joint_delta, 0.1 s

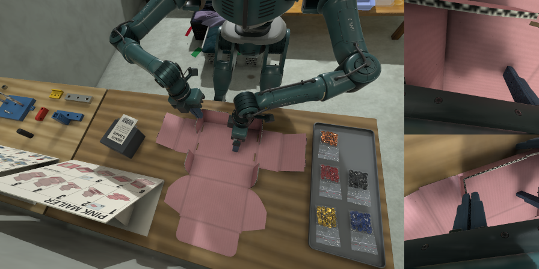R joints 73 40 -72 103 -94 84 -120, 456 -107 91, 2 29 -96, 0 96 29, 2. L joints 74 22 -85 89 77 -83 -24, 475 45 14, 2 -8 -100, 100 0 2, 109. Torso joints 317. Base. Camera 781 97 702, -37 -25 -90, -27 95 -16

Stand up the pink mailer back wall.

R526478503461507533572536 L489491497468516501475501 T498 B500500500
